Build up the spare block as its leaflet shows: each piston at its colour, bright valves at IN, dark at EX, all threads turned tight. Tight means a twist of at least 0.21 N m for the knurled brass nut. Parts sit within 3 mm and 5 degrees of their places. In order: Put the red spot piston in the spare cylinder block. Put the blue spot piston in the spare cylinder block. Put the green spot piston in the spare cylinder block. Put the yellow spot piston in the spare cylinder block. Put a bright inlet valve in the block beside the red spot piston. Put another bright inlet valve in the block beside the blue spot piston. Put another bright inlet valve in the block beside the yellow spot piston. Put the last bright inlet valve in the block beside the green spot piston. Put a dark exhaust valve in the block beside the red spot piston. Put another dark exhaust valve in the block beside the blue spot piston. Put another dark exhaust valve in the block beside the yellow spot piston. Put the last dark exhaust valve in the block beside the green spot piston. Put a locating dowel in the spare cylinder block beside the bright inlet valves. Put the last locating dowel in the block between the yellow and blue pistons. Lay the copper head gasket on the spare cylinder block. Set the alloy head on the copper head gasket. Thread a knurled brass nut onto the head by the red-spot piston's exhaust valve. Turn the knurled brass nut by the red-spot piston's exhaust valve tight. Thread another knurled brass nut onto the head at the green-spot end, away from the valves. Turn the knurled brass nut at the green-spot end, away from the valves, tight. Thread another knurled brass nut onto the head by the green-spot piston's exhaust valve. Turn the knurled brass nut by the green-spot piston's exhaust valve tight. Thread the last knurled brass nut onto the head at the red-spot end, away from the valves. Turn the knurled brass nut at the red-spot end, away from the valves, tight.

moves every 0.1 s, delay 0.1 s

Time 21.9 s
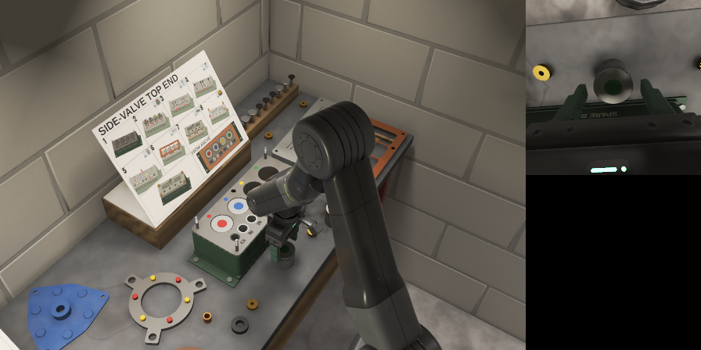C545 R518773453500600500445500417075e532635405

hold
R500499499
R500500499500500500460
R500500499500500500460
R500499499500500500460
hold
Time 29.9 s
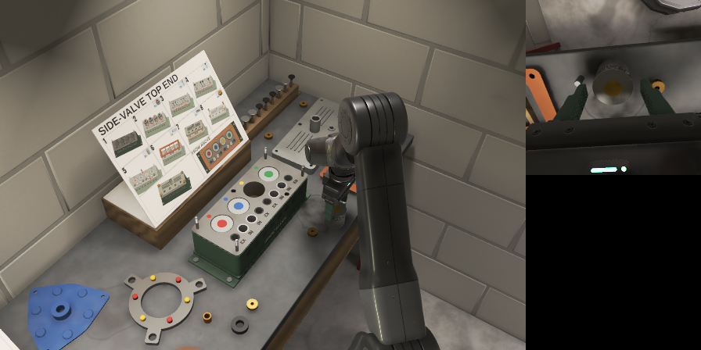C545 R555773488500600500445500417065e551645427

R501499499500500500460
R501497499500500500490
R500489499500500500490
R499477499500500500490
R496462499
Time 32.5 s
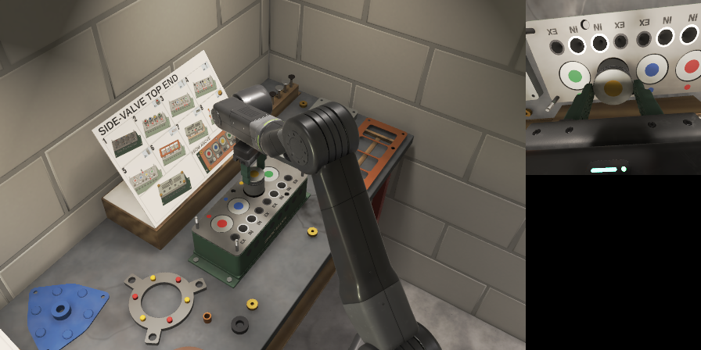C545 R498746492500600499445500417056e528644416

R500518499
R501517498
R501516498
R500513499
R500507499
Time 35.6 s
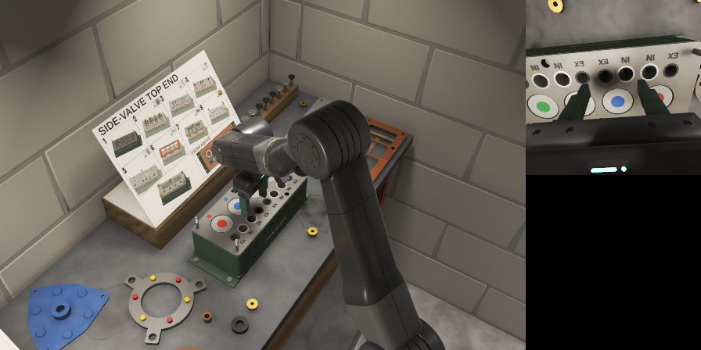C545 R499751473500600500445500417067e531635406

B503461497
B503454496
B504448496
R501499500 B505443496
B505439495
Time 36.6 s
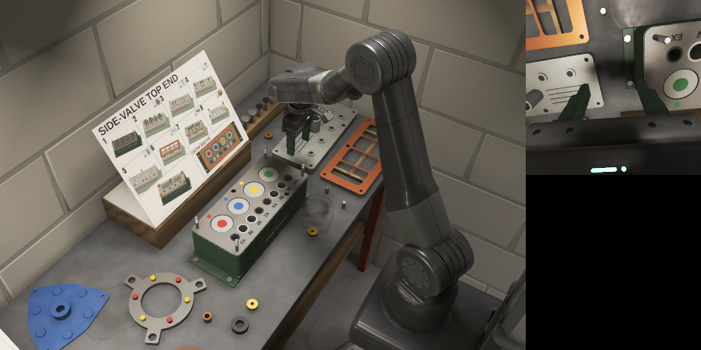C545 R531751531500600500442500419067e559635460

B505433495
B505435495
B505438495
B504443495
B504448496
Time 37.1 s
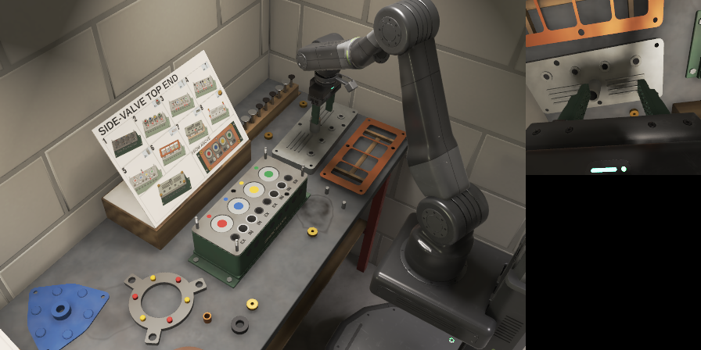C545 R550751565500600500440500420067e577635494

B504454497
B503461497
B502468497
B502476498
B502484499
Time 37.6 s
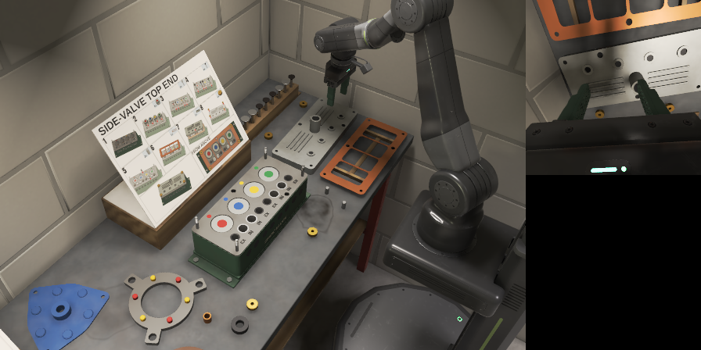C545 R563751585500600500439500420067e589635515

B501492499
hold
hold
hold
hold
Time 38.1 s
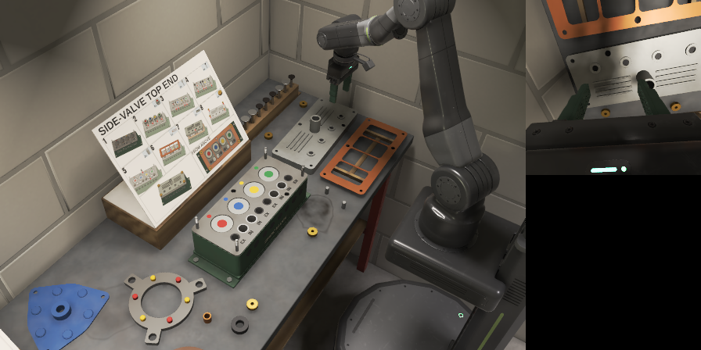C545 R564751588500600500439500421067e592635519

R491499497500498500476
R479499494500494500500
R471500493500489500500
R466500493500484500500
R463499492500482500500
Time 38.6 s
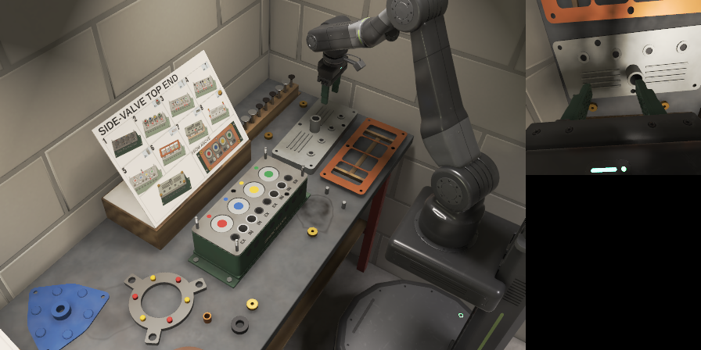C545 R554751586500600500450500414051e588636519

R463499491500481500500
R464499491500481501500
R463500492500481501500
R463500492500481500500
R463500492500481500500
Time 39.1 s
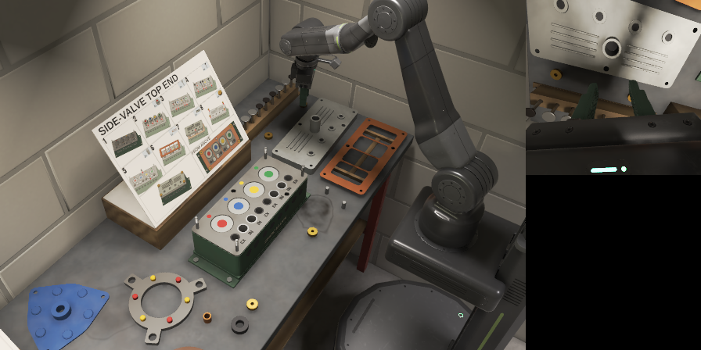C545 R533751582500600500484500401043e578641518

R463500492500482501500
R463499492500482501500
R463499492500481500500
R463500492500481500500
R463500492500481501500
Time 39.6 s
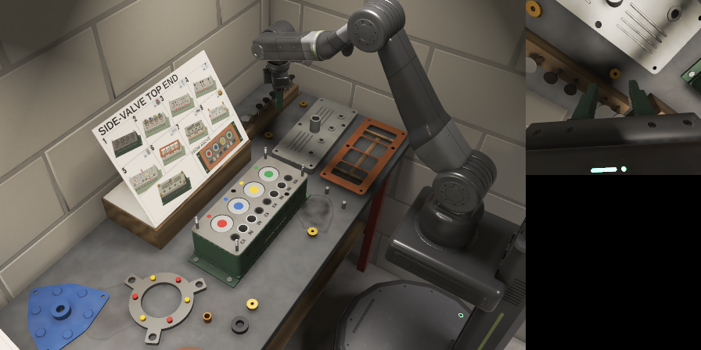C545 R513751578501600500520500402043e567647516

R464500492500482501500
R464500492500482500500
R466502493500483500500
R473506494500488501500
R481508495500494501500
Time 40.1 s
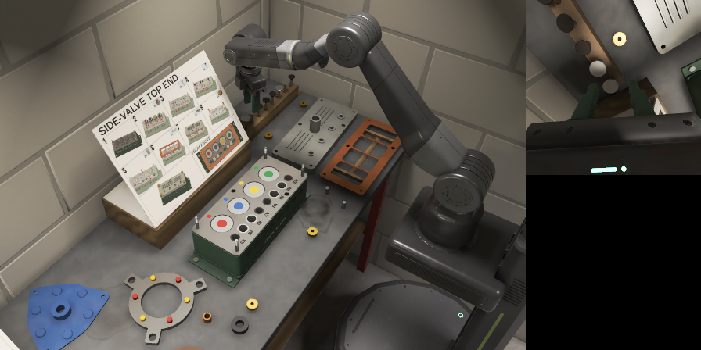C545 R493752574501600500551499414043e556656515

R491505497
R498502499
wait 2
R501499500
hold
R501499501
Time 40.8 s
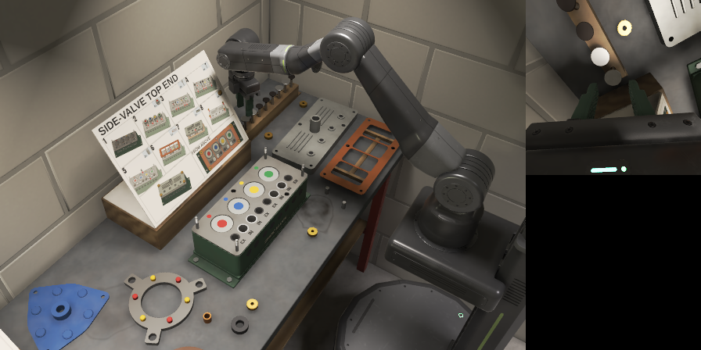C545 R489755573500600500554500416043e553660515

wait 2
R501499499
hold
R501500499
R501508499
R502517499
R501520499
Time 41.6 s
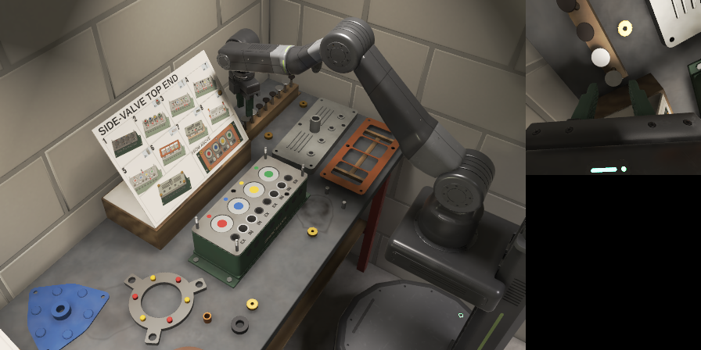C545 R489756573500600500554500416043e552660516

R501518500501500500500
R501510500
R501503499
hold
hold
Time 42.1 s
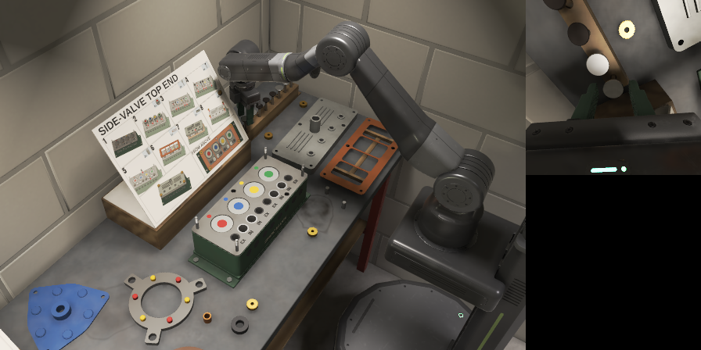C545 R489764573500600500554500416043e550663516

R501499500500500500460
R501499500500500500460
R501499499500500500460
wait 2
R500499500500500500472
R500497500
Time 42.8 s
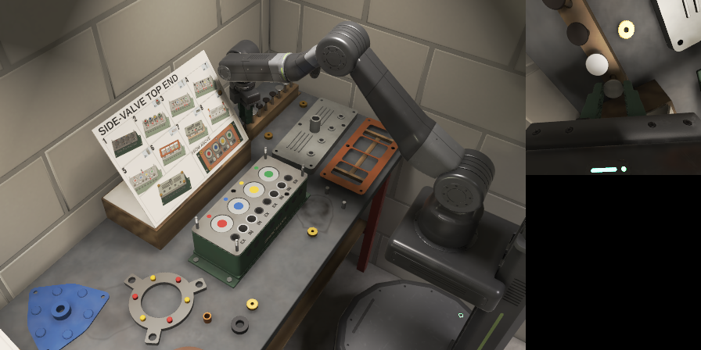C545 R489764573500600500554500416028e550663516

R501489500
R501480499
R501471499
R502467498
R507465489
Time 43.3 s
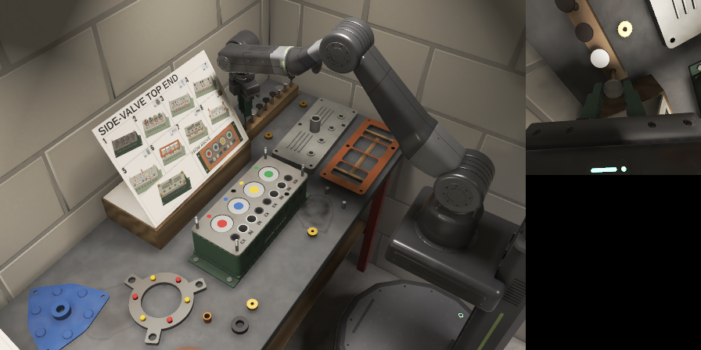C545 R489754573500600500554500416028e552660515

R513465478
R520470467
R524477459
R526483456
R527486454
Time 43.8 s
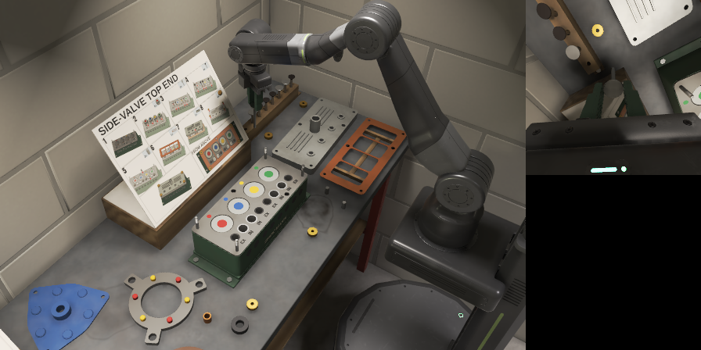C545 R499739557500600501554501416028e563644505

R527489454
R526490453
R522492451
R518492449
R513492448
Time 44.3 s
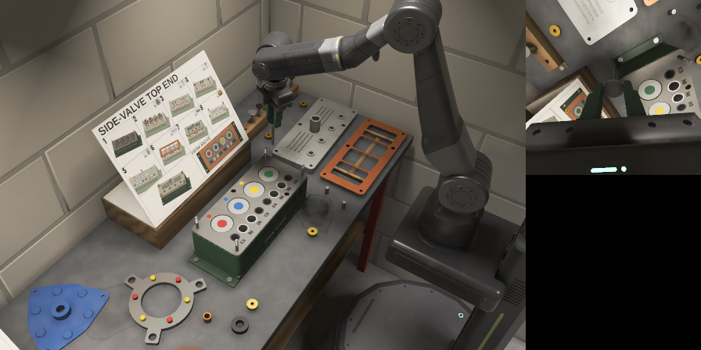C545 R512734531500600501554501416028e579630489

R508493447
R501494447
R495494447
R489495448
R484496449
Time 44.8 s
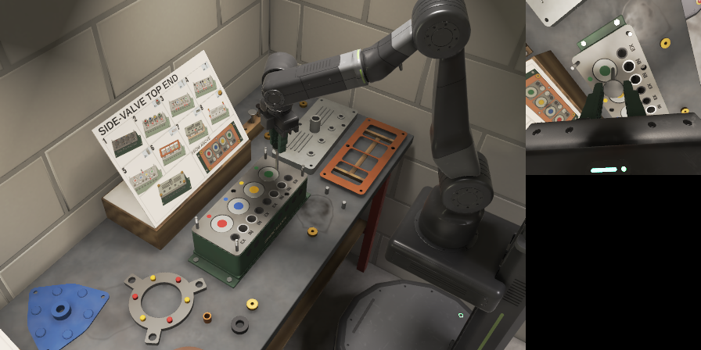C545 R513730502500600501554501416028e588624476

R479497451
R476498452
R475499453
R475500453
R476503455
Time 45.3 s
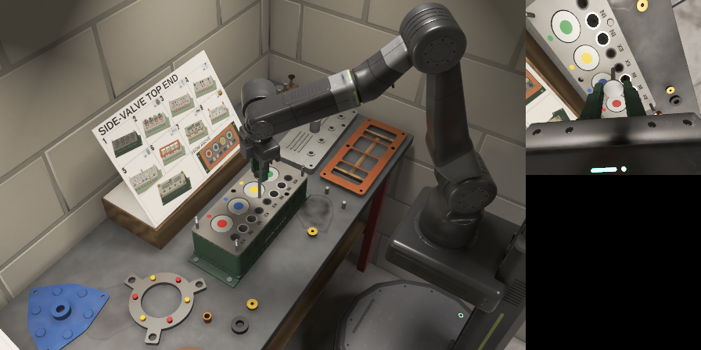C545 R500729475501600501554500416028e582626467

R478507459
R485511472
R493513485
R498508495
hold
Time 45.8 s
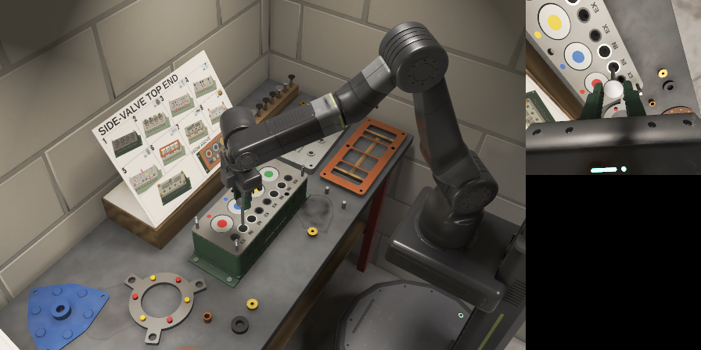C545 R492735458501600501554500416028e573631459

hold
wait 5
R502507501
R502515501
R502520501
R501521501
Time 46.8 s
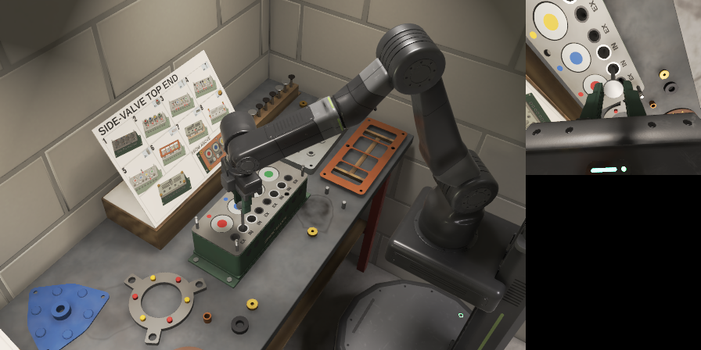C545 R492738459500600500554500416028e571632459

R502522501
R501523500
R501523500
R502523500
R501519501
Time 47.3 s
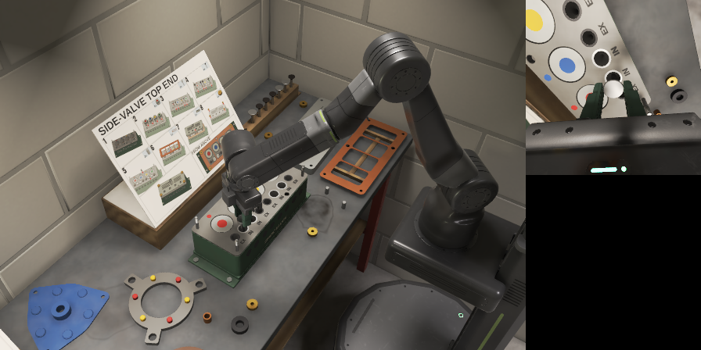C545 R492751459501600500554500416028e565636457

R501515501
R501508500
hold
hold
R502499500499500500515
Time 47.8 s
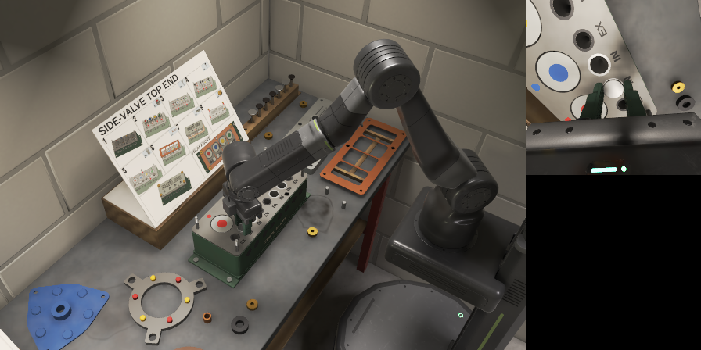C545 R492758459500600500554500416028e562639457

hold
hold
hold
R501499501
hold
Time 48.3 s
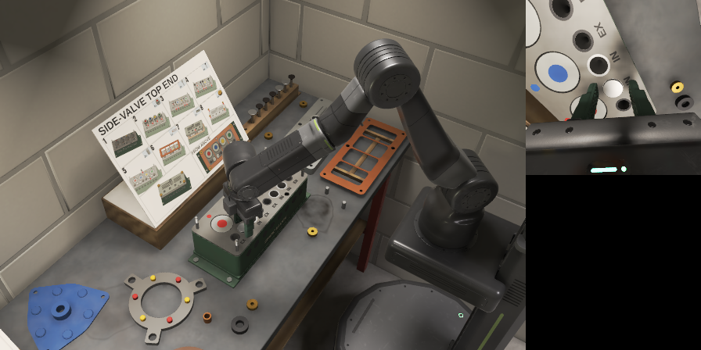C545 R492758459500600500554499416043e562639457

R501498501
R501492504
R501485510
R502484525
R503486539
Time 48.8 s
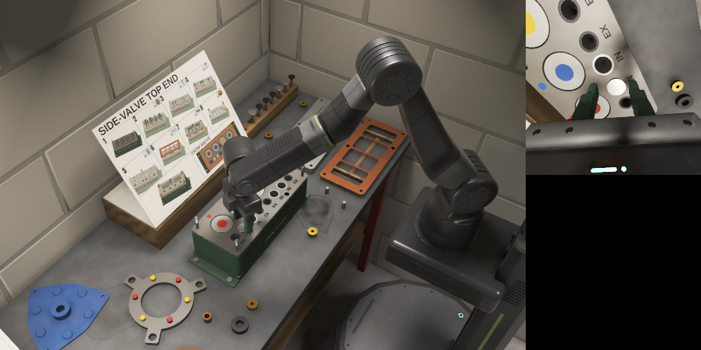C545 R492755461501600499554499416043e563638458

R503489548
R503490551
R502491551
R502491551
R503491552
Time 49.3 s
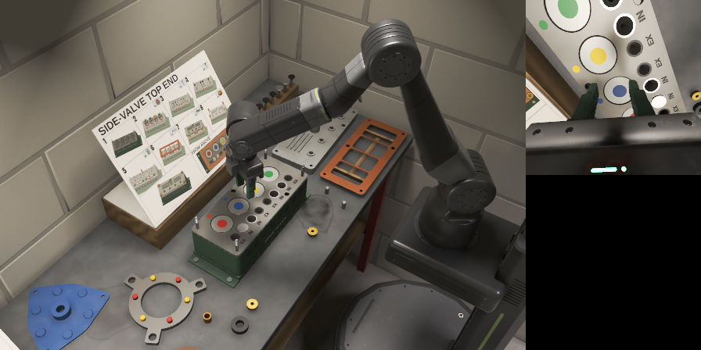C545 R492749486500600499554499416043e565636470

R503491552
R503491551
R503491551
R503490551
R502491551
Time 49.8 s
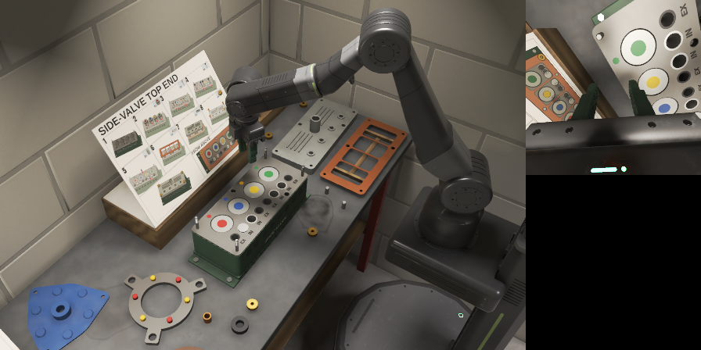C545 R493745514501600499554499416043e565637483

R502491551
R503491551
R503492551
R502493551
R502495551
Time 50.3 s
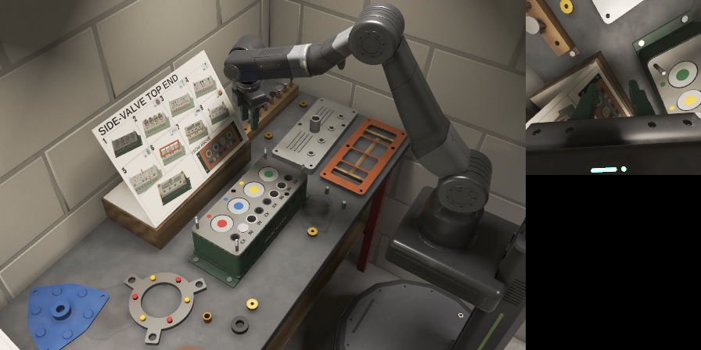C545 R494740543500600499554499416043e563641497

R503499551
R503506550
R502513548
R502524542
R502534533
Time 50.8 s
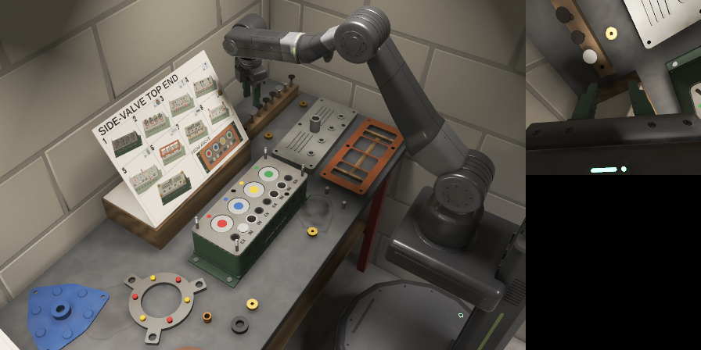C545 R494742571501600499554499416043e559652512

R501538520
R501536509
R501528503
R501519500
R501509499
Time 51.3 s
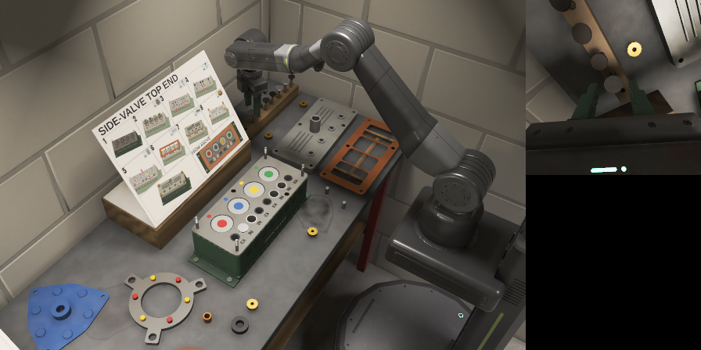C545 R495761582501600499554499416043e553663521

hold
hold
hold
hold
R500500498
hold
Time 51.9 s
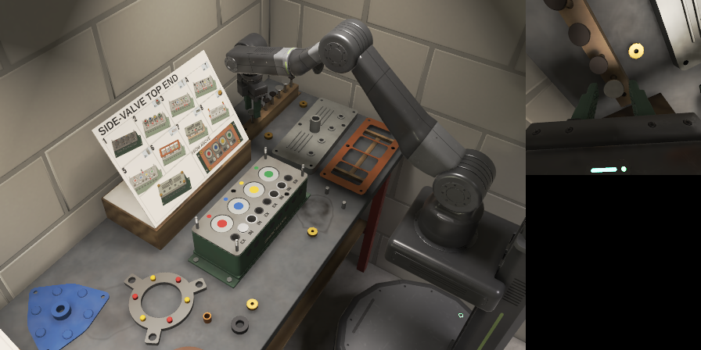C545 R495764582500600499554499416043e553664522

R500499498
hold
hold
hold
R501499500501500500460
R501499500501500500460
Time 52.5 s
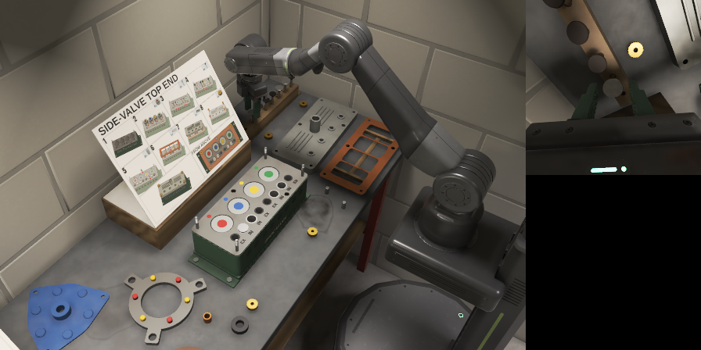C545 R495764581500600500554499416043e553664521

R501499499500500500460
hold
hold
R500499499500500501490
R500494499500500501490
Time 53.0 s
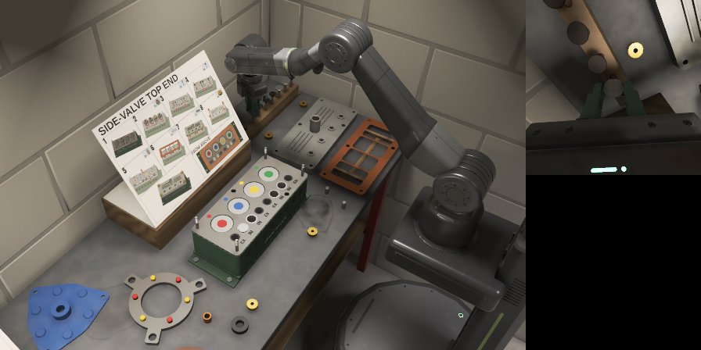C545 R495764581500600500554500416028e553664521

R501484500500500500490
R501475500
R501468499
R501463493
R501460484
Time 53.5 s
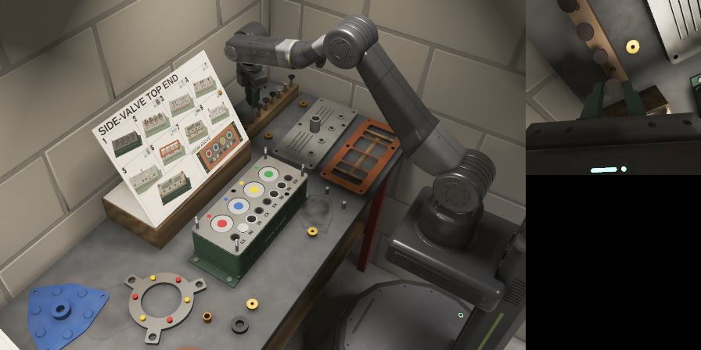C545 R495752581500600500554500416028e555660520

R501461472
R501468459
R501477451
R501484447
R501489446
